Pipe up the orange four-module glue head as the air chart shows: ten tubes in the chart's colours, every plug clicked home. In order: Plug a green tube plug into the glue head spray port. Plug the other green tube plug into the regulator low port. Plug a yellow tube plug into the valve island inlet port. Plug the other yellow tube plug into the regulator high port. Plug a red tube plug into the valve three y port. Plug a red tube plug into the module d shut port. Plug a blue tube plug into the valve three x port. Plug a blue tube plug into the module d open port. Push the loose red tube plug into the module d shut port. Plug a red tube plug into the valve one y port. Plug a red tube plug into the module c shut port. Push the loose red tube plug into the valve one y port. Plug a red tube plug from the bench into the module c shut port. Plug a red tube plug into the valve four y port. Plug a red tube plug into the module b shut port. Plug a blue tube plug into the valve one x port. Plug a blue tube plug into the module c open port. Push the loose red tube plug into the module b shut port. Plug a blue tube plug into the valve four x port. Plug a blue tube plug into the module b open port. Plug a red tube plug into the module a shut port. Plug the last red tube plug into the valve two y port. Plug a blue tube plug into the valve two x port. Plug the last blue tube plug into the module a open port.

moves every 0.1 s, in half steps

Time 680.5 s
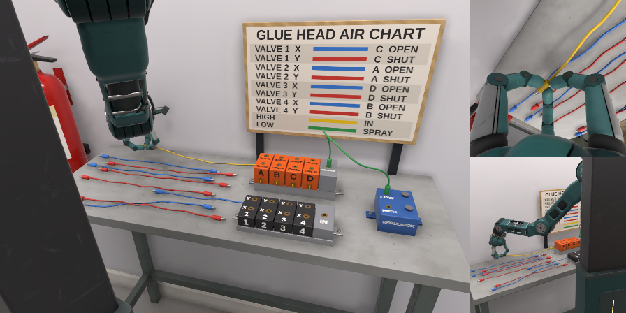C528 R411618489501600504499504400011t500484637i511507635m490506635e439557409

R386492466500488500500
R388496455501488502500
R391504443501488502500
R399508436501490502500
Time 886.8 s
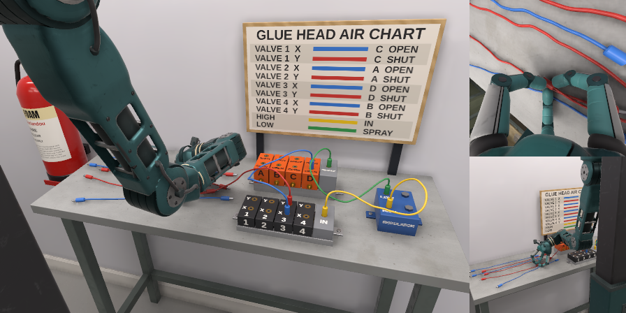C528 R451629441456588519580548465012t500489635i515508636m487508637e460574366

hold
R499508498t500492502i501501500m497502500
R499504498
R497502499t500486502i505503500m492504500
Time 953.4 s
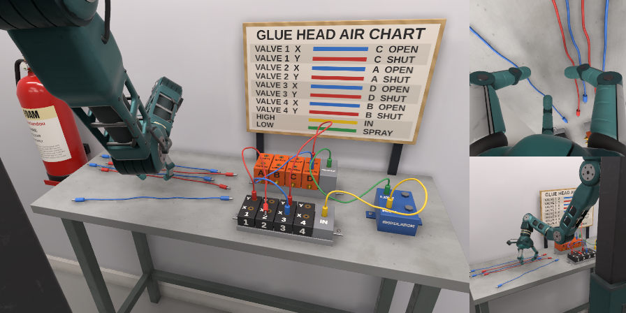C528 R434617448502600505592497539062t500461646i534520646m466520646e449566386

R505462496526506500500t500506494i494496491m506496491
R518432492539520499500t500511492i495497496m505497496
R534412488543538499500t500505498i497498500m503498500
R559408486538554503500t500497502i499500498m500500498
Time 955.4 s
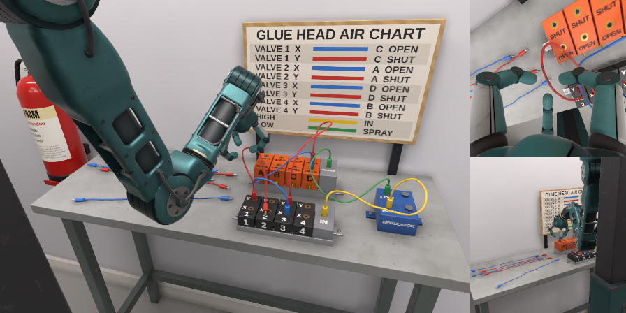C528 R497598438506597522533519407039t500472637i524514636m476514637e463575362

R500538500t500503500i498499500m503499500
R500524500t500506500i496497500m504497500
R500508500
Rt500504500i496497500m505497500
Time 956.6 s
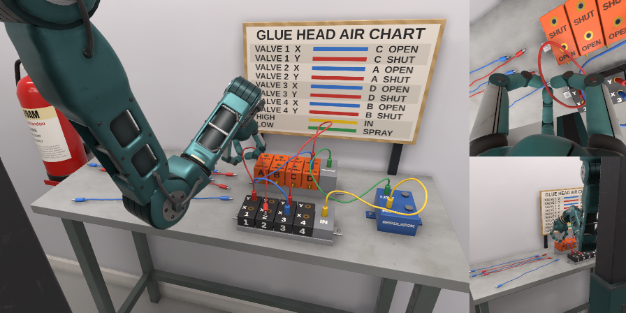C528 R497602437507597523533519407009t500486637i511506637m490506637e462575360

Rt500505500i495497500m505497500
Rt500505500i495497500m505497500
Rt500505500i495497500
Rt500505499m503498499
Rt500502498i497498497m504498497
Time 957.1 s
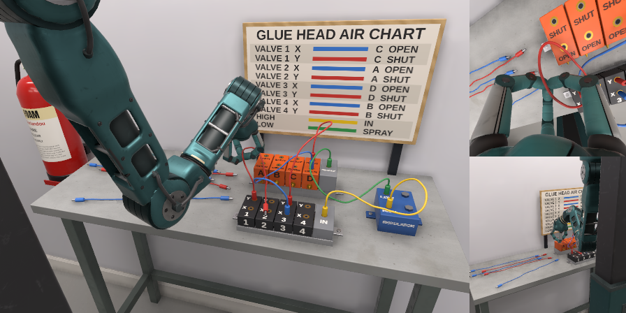C528 R497602438507597523533519407000t500492638i507504639m493504639e462575360

Rt500503498i495497496m506497496
R500496500
R500476506500494500500t500503498
R501452513500488500500
R500440515500486500500
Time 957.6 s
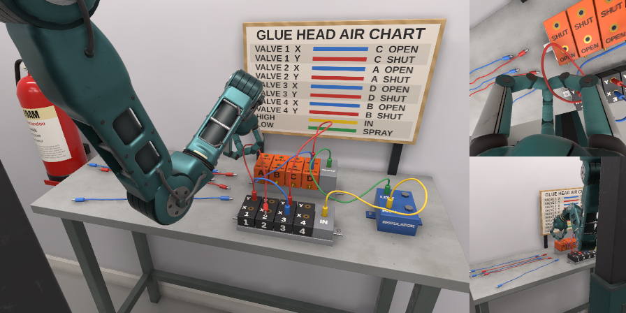C528 R497597439506597523537519409000t500492637i508504638m494504638e464574363

R500440515500486500500t500505497i492495494m508495494
R500440515500486500500
R500440515500486500500
R499440513500486500500t500504497
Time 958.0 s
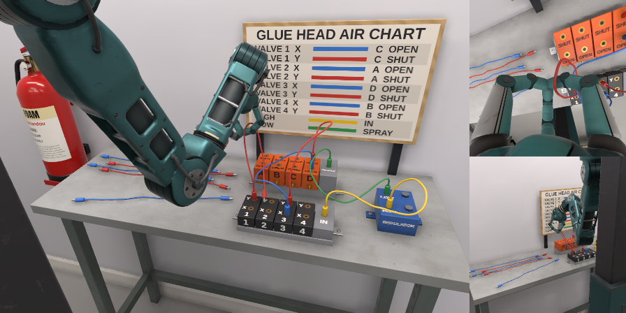C528 R497584442504597524545519413000t500493637i507504638m494503638e470570370

R499440513501484502500
R502440514499484503500
R502444514498486501500
R500460511
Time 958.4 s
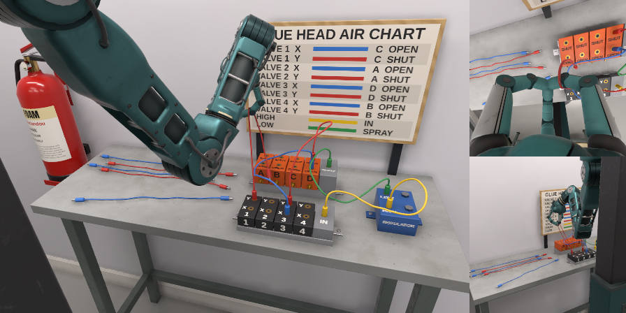C528 R497573444500597523554519418000t500493637i507504638m494503638e476565378

R499478509502496499500
hold
R498492505
hold
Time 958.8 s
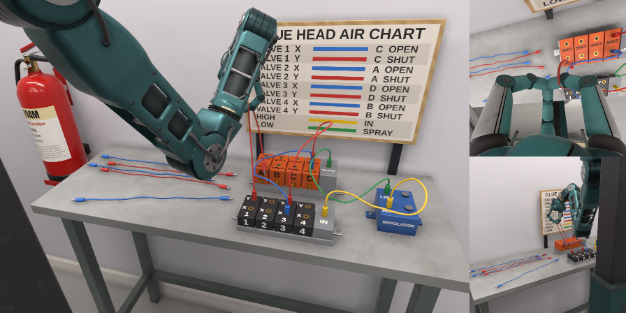C528 R497571444500597523555520419000t500492637i507504638m494503638e477564379

hold
hold
hold
hold
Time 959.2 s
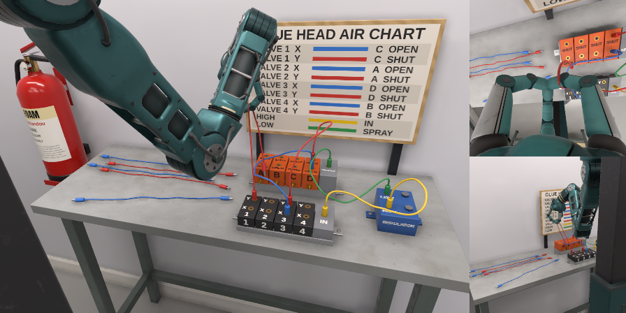C528 R497571444499597523555520419000t500492637i507504638m494503638e477564379

hold
hold
hold
hold
hold
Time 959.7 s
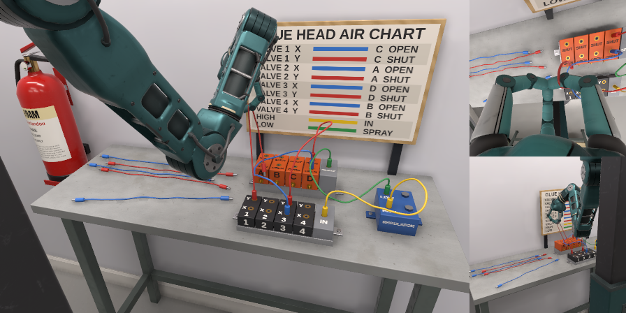C528 R497571444499597523555520419000t500492637i507504638m494503638e477564379

R498494490
R496496476
R496498465
R497500462
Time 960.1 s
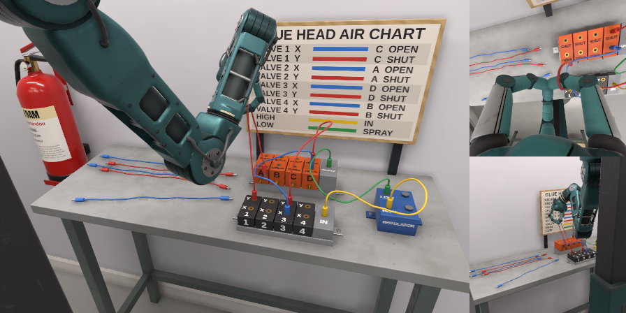C528 R496571440500597524556520419000t500492637i507504638m494503638e476566377

R497502462
R497504467
R499504477
hold
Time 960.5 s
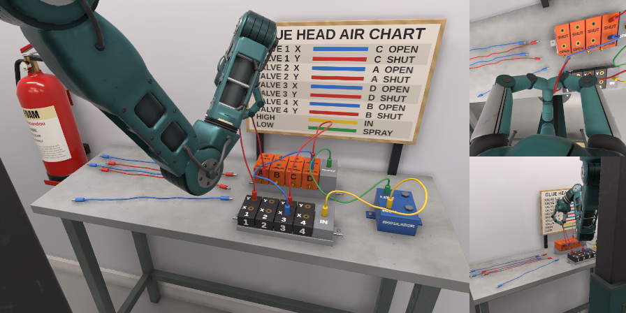C528 R496572433500597524556520419000t500492637i507504638m494503638e475568372

hold
hold
hold
hold
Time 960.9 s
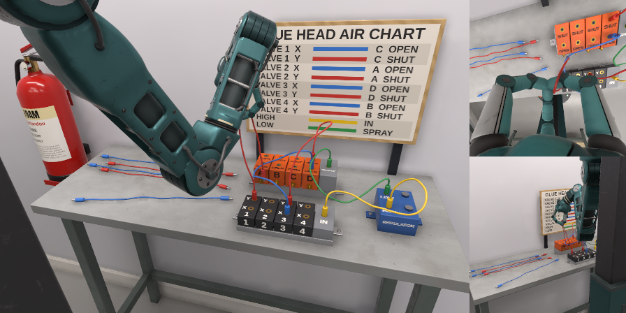C528 R496572433500597524556520419000t500492637i507504638m494503638e475568372

R506500493499514503500
R513502484500528506500
R518502480501536508500
R517502478499536509500
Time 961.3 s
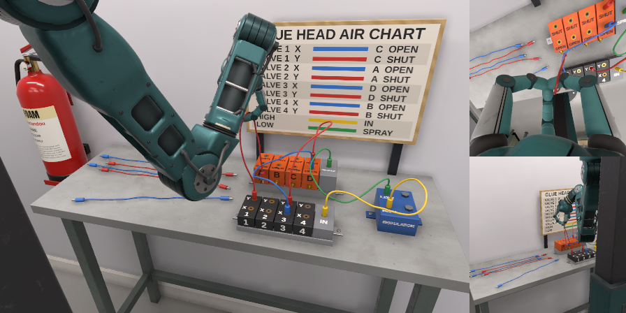C528 R498572431500597524541521411000t500492637i507504638m494503638e475569370

R516502480499536509500
R516504480501536508500
R516504480501536508500
R516502480501534508500
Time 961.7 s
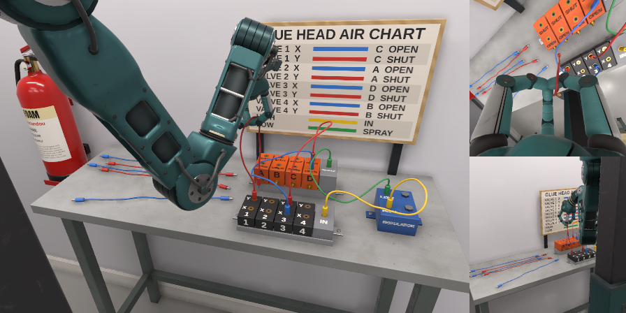C528 R502573427500597524516524404000t500492637i507504638m494503638e473571366

R516502480499534507500
R516502480499536507500
R516504480499536509500
R516504480501532508500
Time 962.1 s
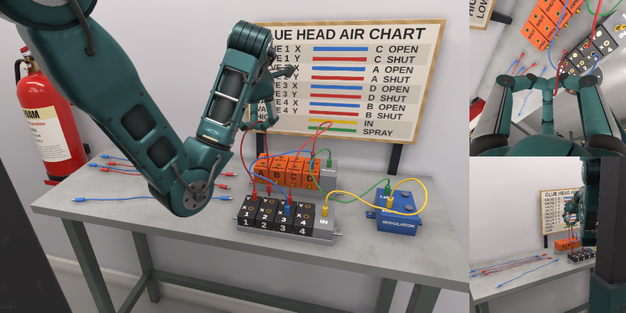C528 R505573422500597524489524403000t500492637i506504638m494503638e471572364

R511502489500520504500
hold
hold
hold
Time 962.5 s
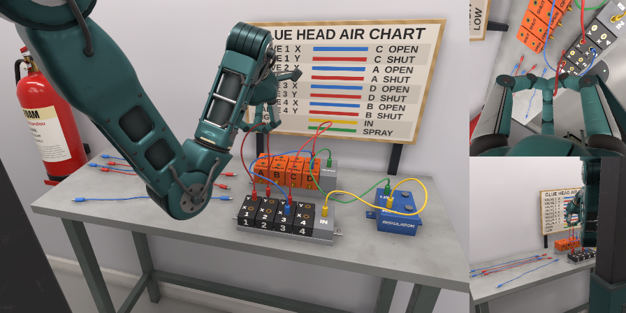C528 R506573421500597524480523405000t500492637i506504638m494503638e471572363

hold
hold
hold
hold
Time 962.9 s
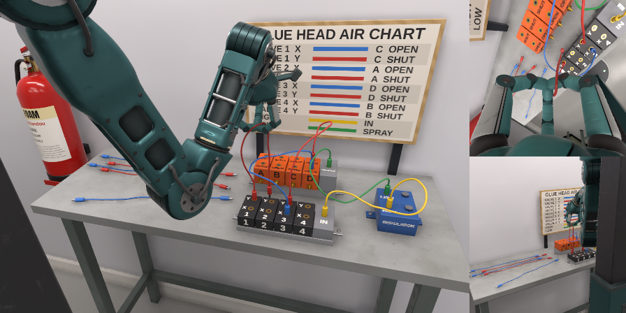C528 R506573421500597524481523405000t500492637i506504638m494503638e471572363

hold
R500496500
R499486498e499486498
R500468500e497468499
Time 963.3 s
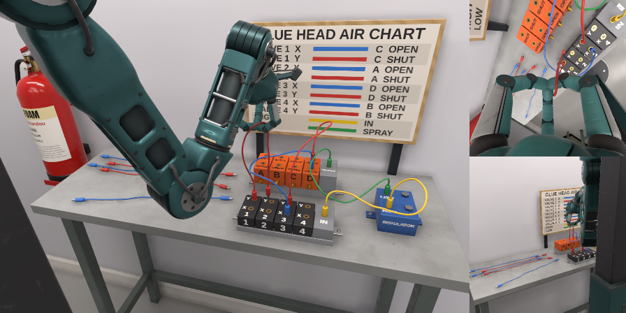C528 R506572421500597524481523405000t500492637i507504638m494503638e471572363

R500454500e500454500
R500448500e503452503
R499448498e503454503
R500452500e501456502
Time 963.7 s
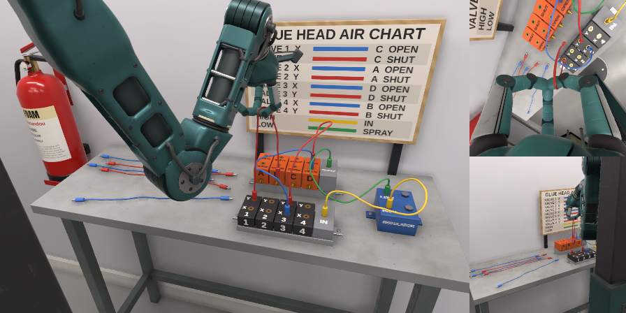C528 R506563421500597523481523405000t500492637i507504638m494503638e471562363

R500464500e496460495
R500478500
Rm508495494
hold
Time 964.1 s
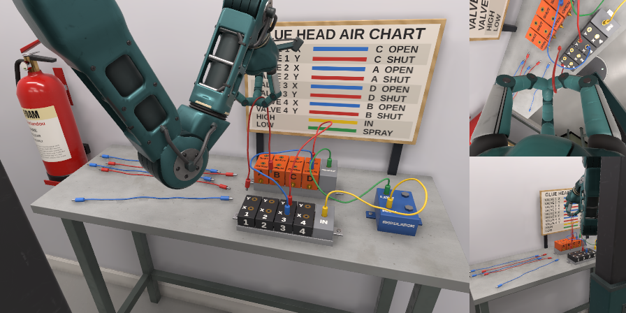C528 R506558421500597524481523405000t500492637i507504638m494503638e471557363

hold
hold
hold
hold
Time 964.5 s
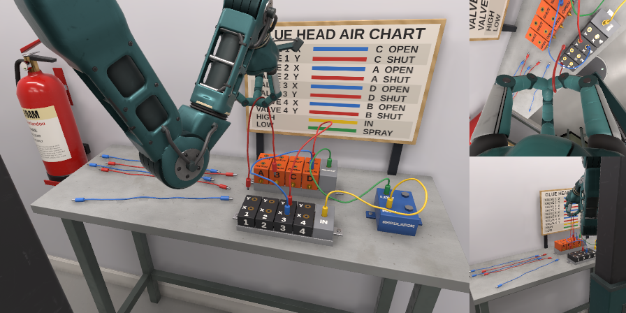C528 R506558421500597524481523405000t500492637i507504638m494503638e471557363

hold
hold
hold
hold
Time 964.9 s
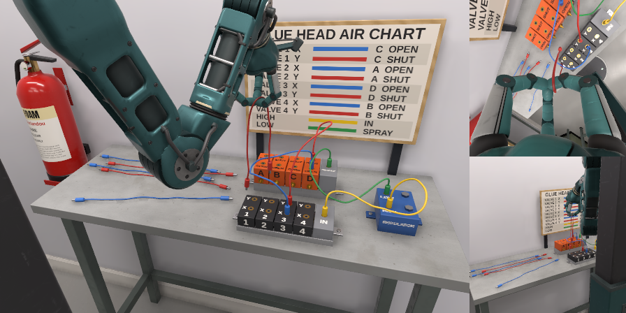C528 R506558421500597524481523405000t500492637i507504638m494503638e471557363

hold
hold
hold
hold
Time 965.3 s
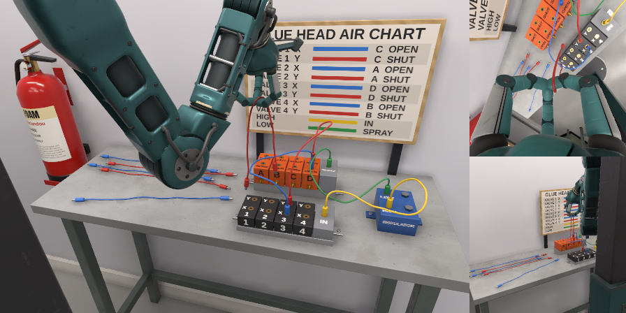C528 R506558421500597524481523405000t500492637i507504638m494503638e471557363

hold
hold
hold
hold
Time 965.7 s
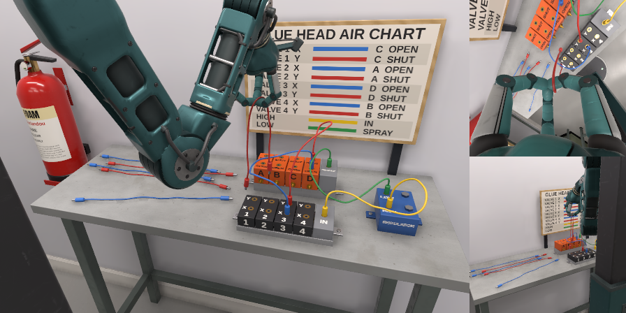C528 R506558421500597524481523405000t500492637i507504638m494503638e471557363

hold
hold
hold
hold
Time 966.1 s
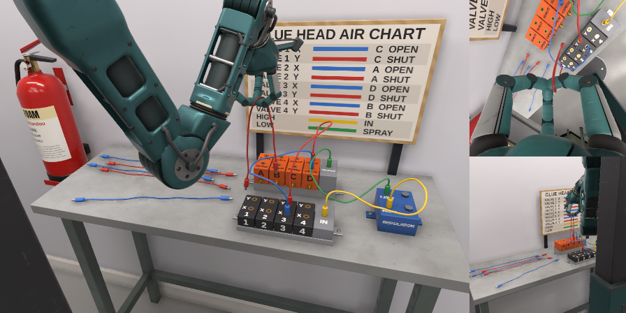C528 R506558421500597524481523405000t500492637i507504638m494503638e471557363

hold
hold
hold
hold
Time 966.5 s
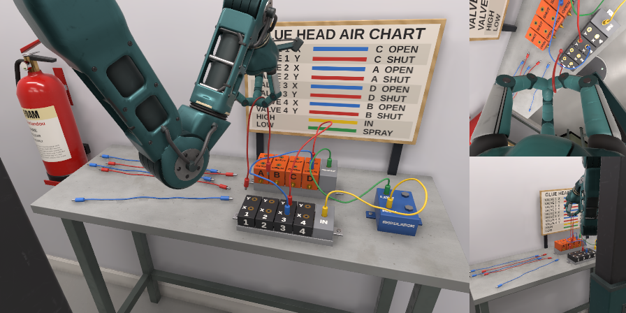C528 R506558421500597524481523405000t500492637i507504638m494503638e471557363

hold
hold
hold
hold
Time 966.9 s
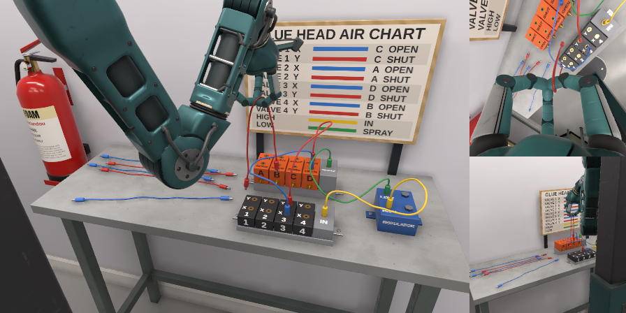C528 R506558421500597524481523405000t500492637i507504638m494503638e471557363

hold
hold
hold
hold
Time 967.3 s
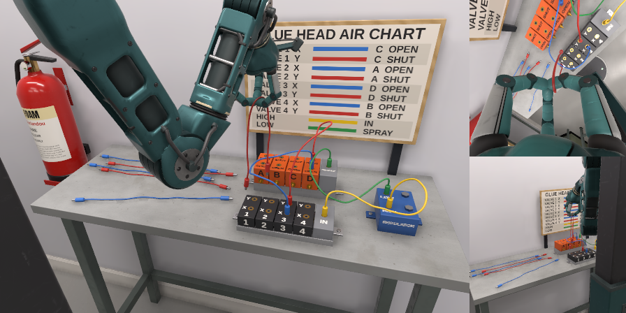C528 R506558421500597524481523405000t500492637i507504638m494503638e471557363

hold
hold
hold
hold
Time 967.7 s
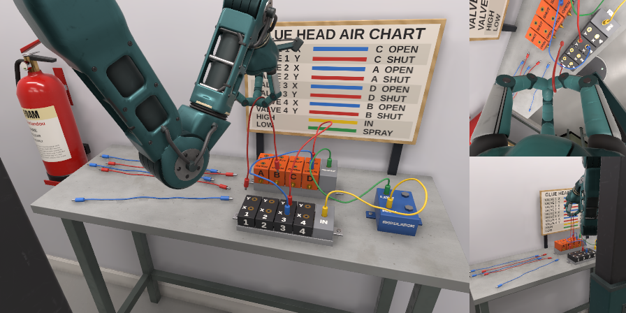C528 R506558421500597524481523405000t500492637i507504638m494503638e471557363

hold
hold
hold
hold
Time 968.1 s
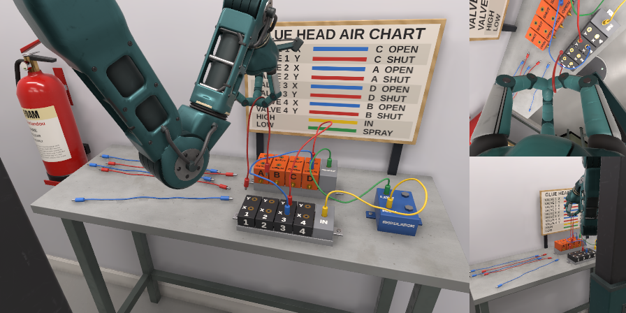C528 R506558421500597524481523405000t500492637i507504638m494503638e471557363

hold
R500486500501498497500
R500472500503498492500
R499456498505496487500
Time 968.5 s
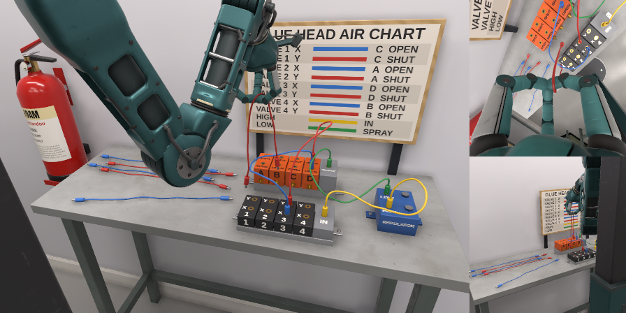C528 R506555421503597525482525405000t500492637i507504638m494503638e472556364

R497448499506496484500
R497446499505496485500
R498452501505496487500
R494462502502494490500
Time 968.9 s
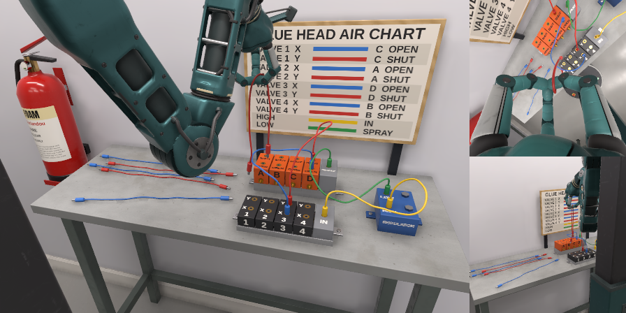C528 R506545421512595529488530406000t500492637i507504638m494503638e475554367

R489472505501494491500
R480482508500492494500
R471492514501490497500
R461498521500488500500
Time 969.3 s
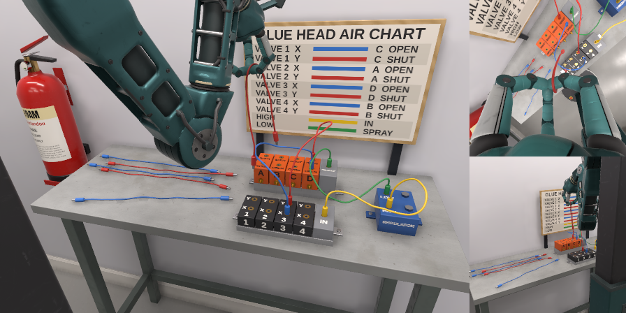C528 R503541423515594530494531405000t500492637i507504638m494503638e476553371

R451504527498486501500
R440512532494484502500
R430520536493482505500
R420526538494480507500
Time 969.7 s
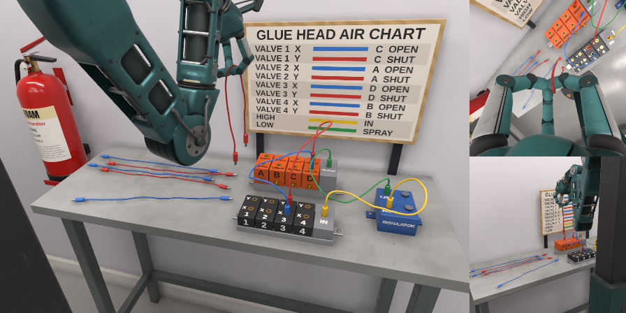C528 R492542428511595529503529404000t500492637i507504638m494503638e470553374

R415530536496480506500
R413530534496480506500
R414530532495480504500
R412524528497480503500
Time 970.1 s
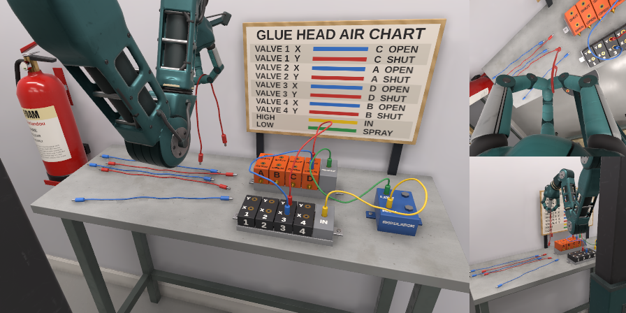C528 R472549436503597526517525405000t500492637i507504638m494503638e461555375

R411518524499478503500
R410514523501478502500
R409514521499478503500
R409514521496480502500
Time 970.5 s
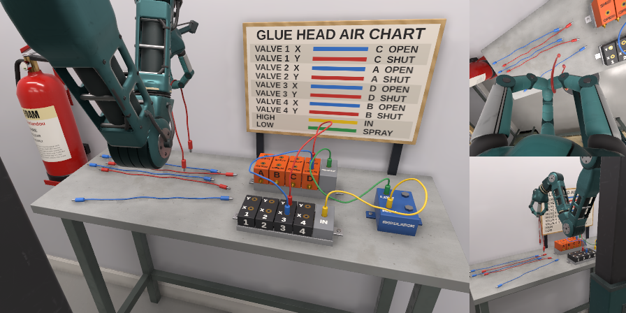C528 R453553441498597525532524408000t500492637i507504638m494503638e454556375

R411514520496480502500
R409514521496478500500
R408514519496478500500
R409514516496480500500
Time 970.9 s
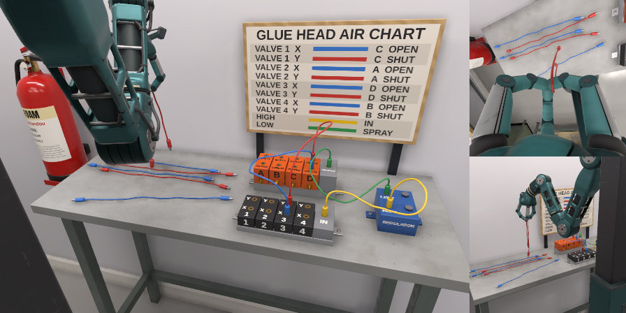C528 R434556445495598520545520413000t500492637i507504638m494503638e447555378

R407514515496482500500
R407512517495482498500
R407512517493482499500
R407512517492482497500
